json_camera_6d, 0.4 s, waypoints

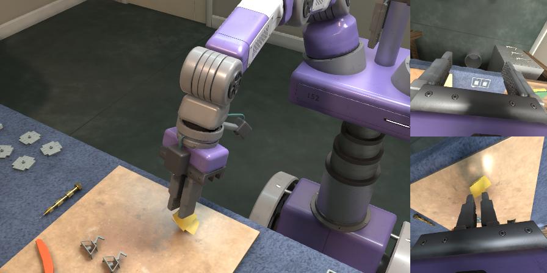R -38 111 715, -21 87 44, 72 44 -54, 14. L 315 -139 686, 0 78 63, 85 34 -41, 94. Camera 1493, 0 -78 -63
{"right": {"position": [-0.038, 0.111, 0.715], "rotation": [0.662, -0.200, 0.722, 0.719, 0.441, -0.537], "gripper": 0.014}, "left": {"position": [0.315, -0.139, 0.686], "rotation": [0.530, -0.531, 0.661, 0.848, 0.337, -0.410], "gripper": 0.094}}

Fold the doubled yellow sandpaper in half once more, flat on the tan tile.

{"right": {"position": [-0.042, 0.124, 0.728], "rotation": [0.547, -0.261, 0.796, 0.819, 0.365, -0.443], "gripper": 0.014}, "left": {"position": [0.315, -0.139, 0.686], "rotation": [0.531, -0.531, 0.661, 0.848, 0.336, -0.410], "gripper": 0.094}}
